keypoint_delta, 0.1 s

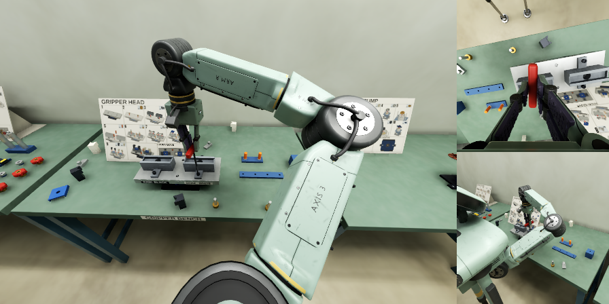R -117 307 387, 1 100 0, -98 1 21, 15. Base. Head 1 41. Camera 538, 0 65 76, 100 0 0

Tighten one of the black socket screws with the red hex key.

R501502500481500499515500505 B500500500
